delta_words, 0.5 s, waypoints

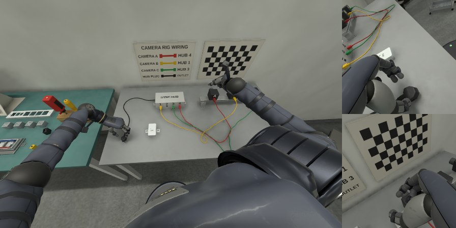R 252 441 572, -50 68 54, 74 0 68, 15, tips 15 25 124, 15 69 126, 6 43 74, -10 40 66, -22 39 60. L -297 622 312, 5 99 -16, -100 4 -8, 41, tips 15 -20 124, 23 -76 125, 6 -76 125, -10 -40 66, -21 -39 59. Base. Head -27 53. Camera 694, 0 80 60, 100 0 0

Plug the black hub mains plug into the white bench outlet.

R right 0 open 1t500500500i500500499m500500500r500500500l500500500 L right 1 down 33 near 4 tipnear 3 cw 2 tipright 1 open 3t500502500m500500500r499500500l500500500 B500500500 E500500
